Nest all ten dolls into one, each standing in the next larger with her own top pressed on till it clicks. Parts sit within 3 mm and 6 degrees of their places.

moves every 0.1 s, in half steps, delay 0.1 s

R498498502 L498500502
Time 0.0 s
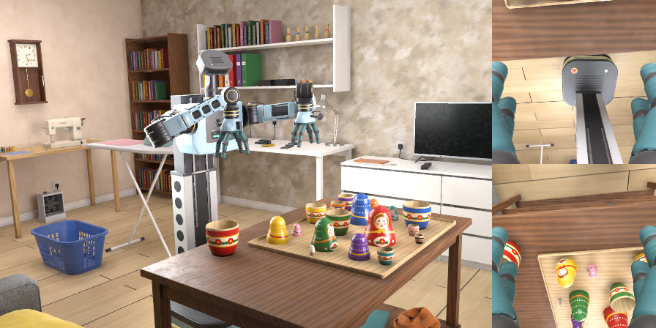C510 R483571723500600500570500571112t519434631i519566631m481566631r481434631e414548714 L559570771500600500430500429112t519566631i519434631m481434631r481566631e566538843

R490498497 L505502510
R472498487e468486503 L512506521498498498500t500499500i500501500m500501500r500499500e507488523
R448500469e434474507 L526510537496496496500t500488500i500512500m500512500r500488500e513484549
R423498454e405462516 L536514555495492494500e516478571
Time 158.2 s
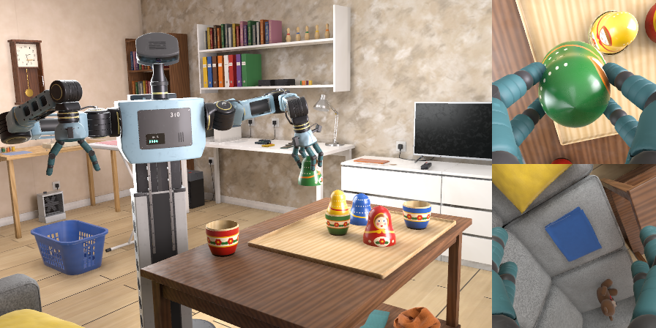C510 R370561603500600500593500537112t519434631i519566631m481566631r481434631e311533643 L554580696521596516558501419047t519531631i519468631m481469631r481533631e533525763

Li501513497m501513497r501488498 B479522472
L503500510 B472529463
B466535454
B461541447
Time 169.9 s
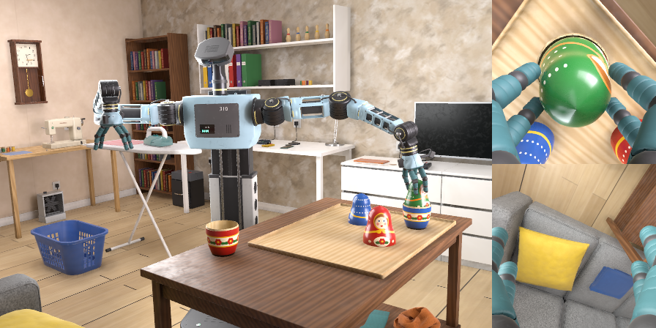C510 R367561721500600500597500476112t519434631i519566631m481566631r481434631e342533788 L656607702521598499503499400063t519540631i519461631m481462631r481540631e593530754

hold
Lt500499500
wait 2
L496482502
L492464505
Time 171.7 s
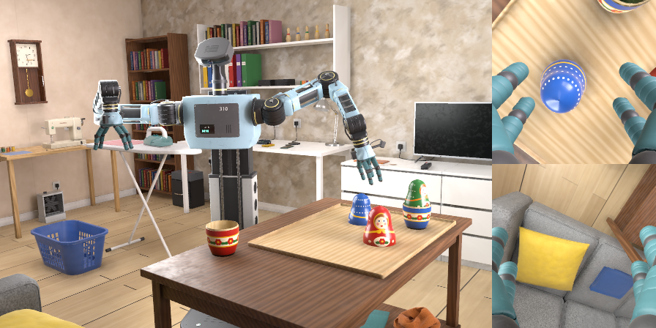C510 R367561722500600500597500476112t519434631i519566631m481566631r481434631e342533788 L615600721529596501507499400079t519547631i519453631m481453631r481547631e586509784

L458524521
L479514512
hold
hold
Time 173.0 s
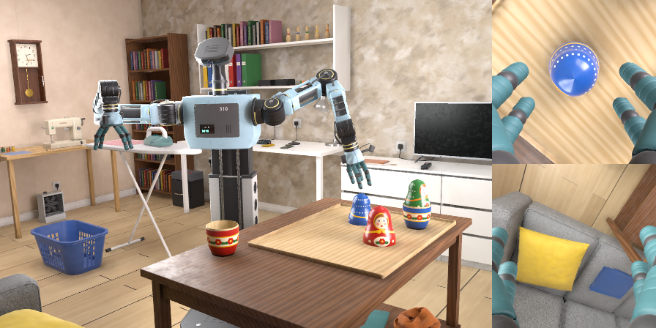C510 R367561722500600500597500476112t519434631i519566631m481566631r481434631e342533788 L608604724528596502509500400079t519547631i519453631m481453631r481547631e585507785

L502538500
L502562500
L502578502
L500584502
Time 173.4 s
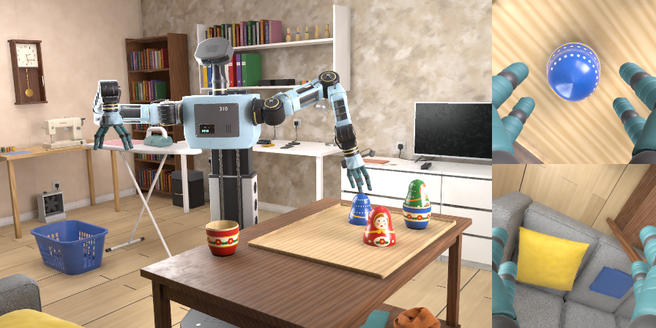C510 R367561722500600500597500476112t519434631i519566631m481566631r481434631e342533788 L608611724528596502509500400079t519547631i519453631m481453631r481547631e587510783

L498582502
L498566502
L498550502
L500528502
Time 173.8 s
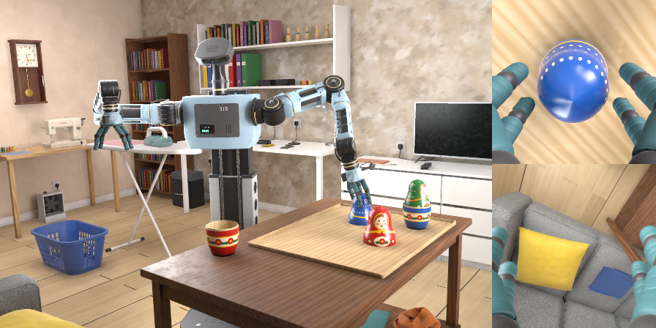C510 R367561721500600500597500476112t519434631i519566631m481566631r481434631e342533788 L608623723528596502509500400079t519547631i519452631m481453631r481547631e590515776

hold
hold
Lt500495500i500506500m500506500r500495500
hold
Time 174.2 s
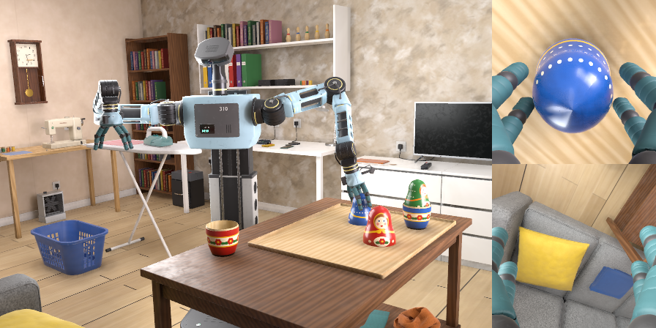C510 R367561721500600500597500476112t519434631i519566631m481566631r481434631e342533788 L608626724528596502508500400079t519547631i519453631m481453631r481547631e591516774

hold
Lt500495500i500506500m500506500r500495500
Lt500495500i500506500m500505500r500495500
Lt500495500m500505500r500495500
Lt500495500i500505500m500505500r500495500
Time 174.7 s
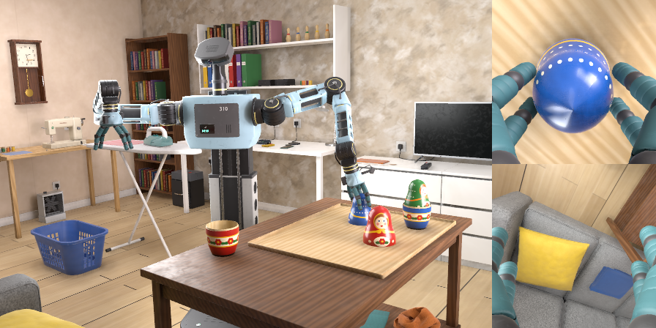C510 R367561721500600500597500476112t519434631i519566631m481566631r481434631e342533788 L608626724528596502509500400064t519540631i519460631m481460631r481541631e591516774

Lt500495500i500505500m500505500r500495500
Lt499500500i500505500m500501500r500495500
Lt500499500i500502500m500502500r500498500
Lt500495499i500507499m500508499r500493499
Lt500491499i500512499m500514499r500488499
Lt500490499i500514498m500515498r500486498
hold
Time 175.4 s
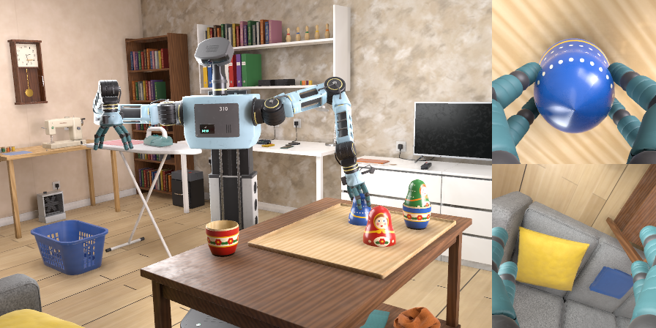C510 R367561721500600500597500476112t519434631i519566631m481566631r481434631e342533788 L608626724528596502509500400055t519536631i519465631m481463631r481536631e591516774

hold
L500494502
L500484502
L500468502e493488525
L502448502
L508420497500502500500
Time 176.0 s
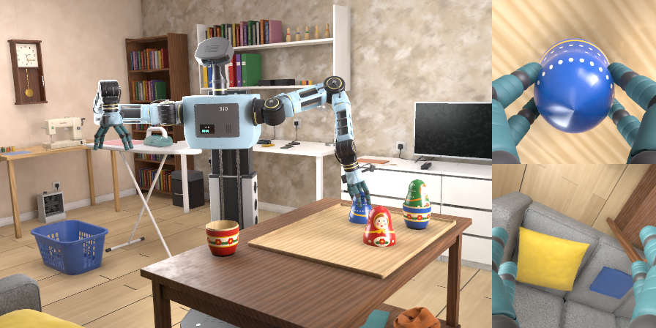C510 R367561721500600500597500476112t519434631i519566631m481566631r481434631e342533788 L608623724528596502509500400055t519536631i519465631m481463631r481536631e591515775

L515396494500504500500
L529378489500510500500
L542372483500514500500e475470547
L560374476500520500500e482482536
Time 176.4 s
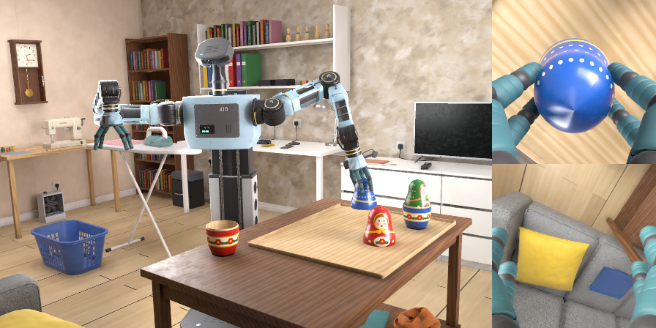C510 R367561721500600500597500476112t519434631i519566631m481566631r481434631e342533788 L611607722528596501506500400055t519536631i519465631m481463631r481536631e587510782

L573380468500524500500e492496521
L587392463500528500500
L598402457500530500500
L606410453498534500500
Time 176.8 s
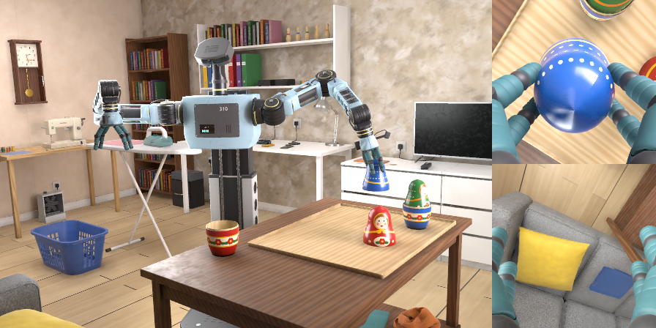C510 R367561722500600500597500476112t519434631i519566631m481566631r481434631e342533788 L623589717528596498493500400055t519536631i519465631m481463631r481536631e585508786

L607418450498534500500
L605428451498534500500
L600440455498532498500
L581464465500526498500
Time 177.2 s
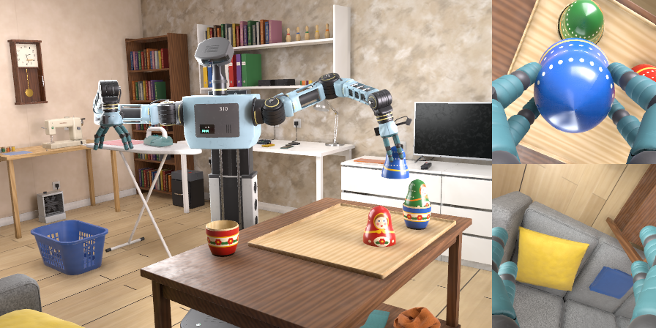C510 R367561722500600500597500476112t519434631i519566631m481566631r481434631e342533788 L639576709526596493474499403055t519536631i519465631m481463631r481536631e588511781

L560486476500520498500
L535498486
hold
hold
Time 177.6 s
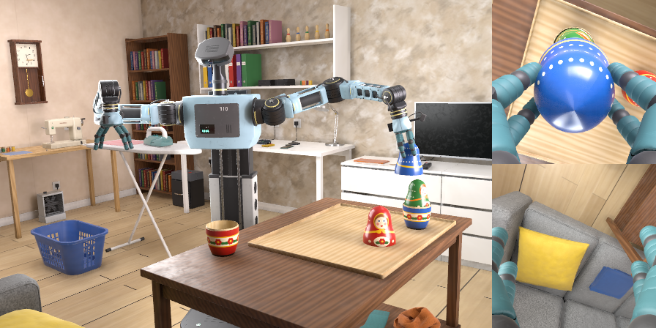C510 R367561721500600500597500476112t519434631i519566631m481566631r481434631e342533788 L649573705525596490464500407055t519536631i519465631m481463631r481536631e591515773

hold
hold
L498500504498500498500
hold
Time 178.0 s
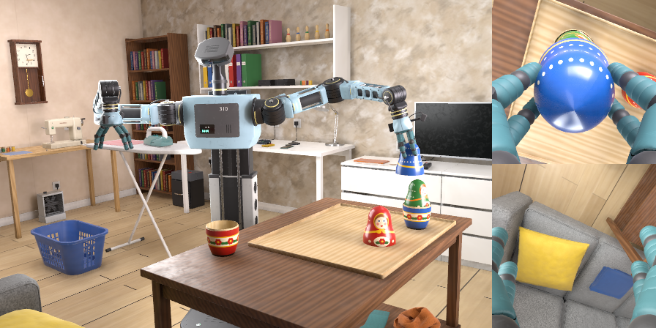C510 R367561721500600500597500476112t519434631i519566631m481566631r481434631e342533788 L649573704525596490464500407055t519536631i519465631m481463631r481536631e591515772

hold
L500496502500500500500
hold
hold
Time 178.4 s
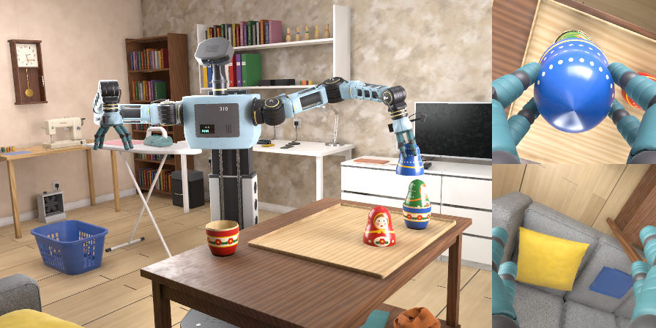C510 R367561721500600500597500476112t519434631i519566631m481566631r481434631e342533788 L649574704526596489464499407055t519536631i519465631m481463631r481536631e591515773

hold
L512504497
L525512493
L535526488
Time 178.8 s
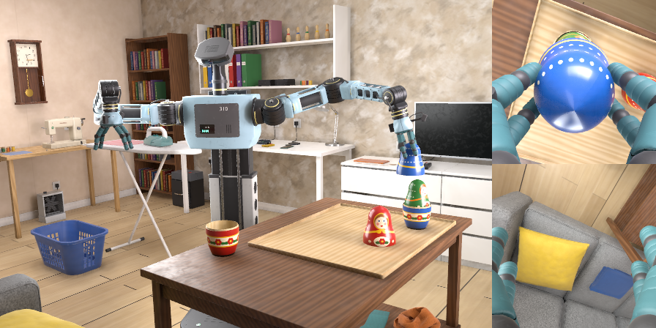C510 R367561721500600500597500476112t519434631i519566631m481566631r481434631e342533788 L650574704526596489464499407055t519536631i519465631m481463631r481536631e591515772

L537538488502500500500
L527556491
L514570497
L504580500500500500500
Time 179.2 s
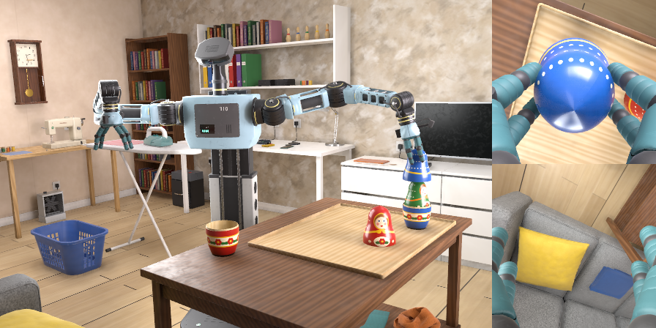C510 R367561721500600500597500476112t519434631i519566631m481566631r481434631e342533788 L656581702525596490464500407055t519536631i519465631m481463631r481536631e592519766

L498584502e505528491
L498582502
L498578502
L498564502
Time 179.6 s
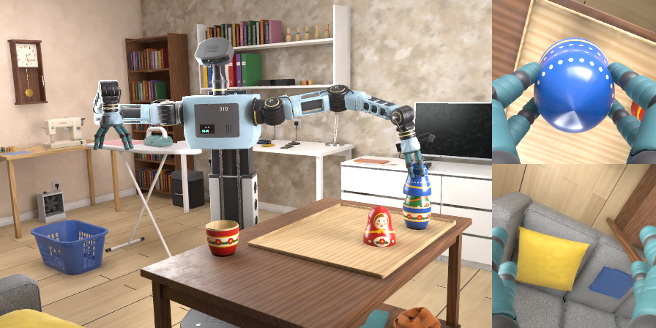C510 R367561722500600500597500476112t519434631i519566631m481566631r481434631e342533788 L656594702525596490464500407055t519536631i519465631m481463631r481536631e593523764

L498548502
L498526502
L498512504
hold
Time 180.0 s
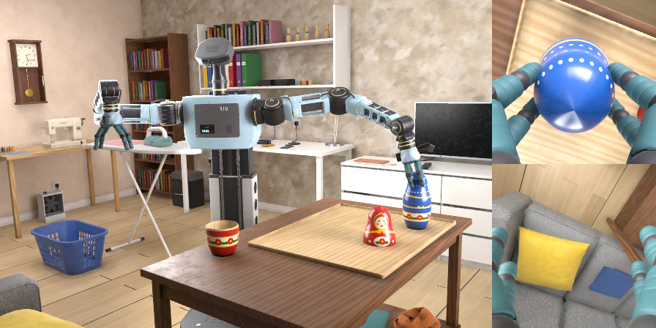C510 R367561721500600500597500476112t519434631i519566631m481566631r481434631e342533788 L656602702525596490464500407055t519536631i519465631m481463631r481536631e594526762

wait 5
L498496502
hold
hold
hold
L498500502t500488498i500518497m500519497r500482497
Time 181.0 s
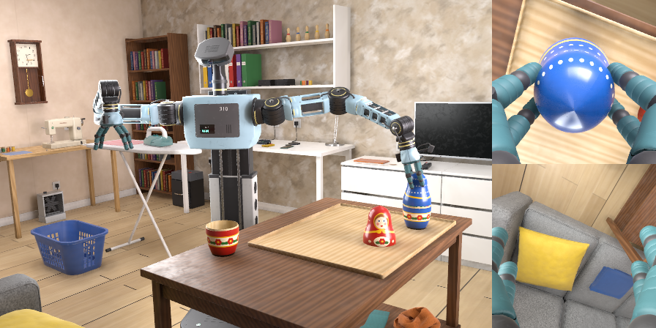C510 R367561721500600500597500476112t519434631i519566631m481566631r481434631e342533788 L656602702525596490464500407055t519536631i519465631m481463631r481536631e594526762

L498504504t500479495i500532490m500533491r500468491
L498506504t500471491i500543483m500544483r500457484
L498508502t499471491i500543482r500457483
L498508502i500543482m500544483
L498508502t499472492i500544482m500545482
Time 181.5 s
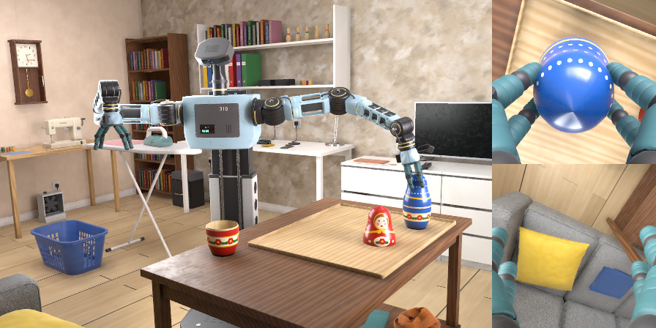C510 R367561721500600500597500476112t519434631i519566631m481566631r481434631e342533788 L656603702525596490464500407053t519534630i519466631m481464631r481535631e594526762

L498508502r500458484
L498508502
hold
hold
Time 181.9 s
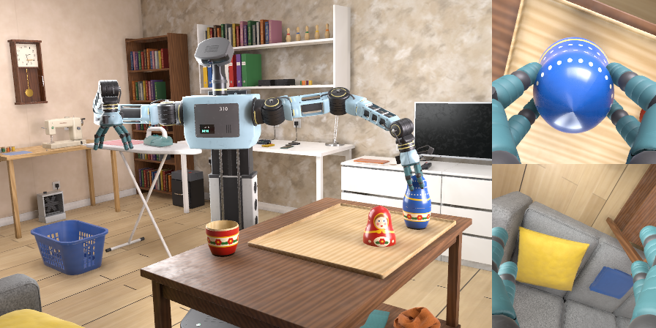C510 R367561722500600500597500476112t519434631i519566631m481566631r481434631e342533788 L656604702525596490464500407053t519534630i519466631m481464631r481535631e594527761

hold
L500500500t499474493i500541484m500542485r500460486
L498490500t499477495i500537487m500538488r500464489
L492474499t499479495i500534489m500535489r500468490
L482456498498504500500t500481496i500532490m500532491r500470492
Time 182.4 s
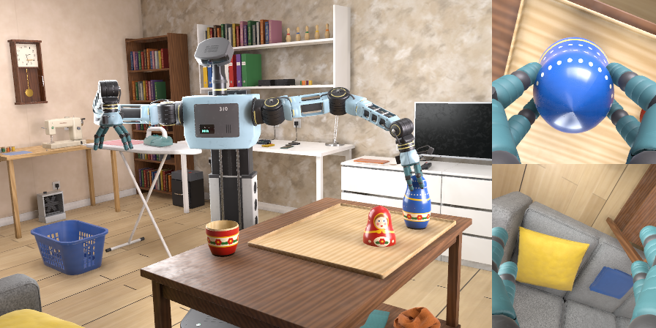C510 R367561721500600500597500476112t519434631i519566631m481566631r481434631e342533788 L656604702525596491464500407053t519534630i519466631m481464631r481535631e594527761

L451442493498508500500t500482497i500530492m500531492r500472493
L418438487500512500500t500483497i500529492m500529492r500473493
L387442478500518500500i500528493m500528493r500473494
L369452474500520500500t499483497i500527493r500474494e490466543
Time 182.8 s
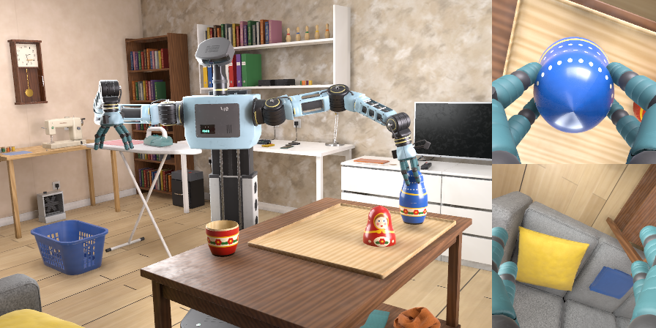C510 R367561721500600500597500476112t519434631i519566631m481566631r481434631e342533788 L650597700525596489461500408053t519535631i519466631m481464631r481535631e593522766

L360464471500522500500t499484497m500527493e490470537
L356472469500522502500r500475494
L354476469500522502500
L352478471500524502500
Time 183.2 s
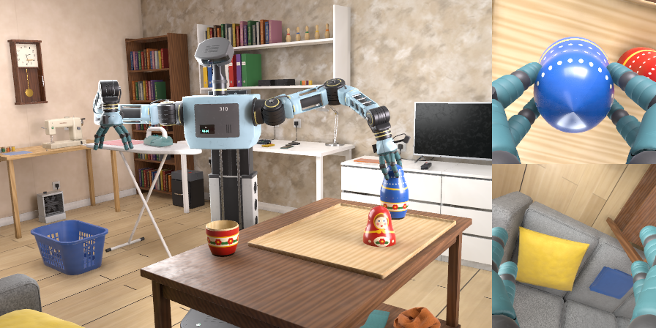C510 R367561721500600500597500476112t519434631i519566631m481566631r481434631e342533788 L629591696524596487451501413053t519535630i519466631m481464631r481535631e591516772

L352478469500524502500
L352480469500524502500
L352480469500522502500e504508481
L352480469500522502500i500526494m500527494
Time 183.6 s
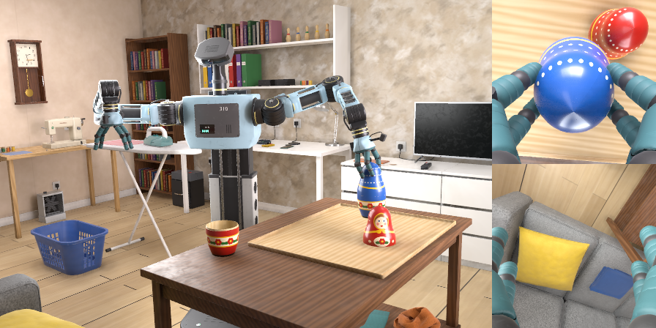C510 R367561721500600500597500476112t519434631i519566631m481566631r481434631e342533788 L607588690523596484440501420053t519535630i519466631m481464631r481535631e590514772

L354480469500524502500
L354480469500524502500
L354480469500524502500
L354480469500524502500r500476495
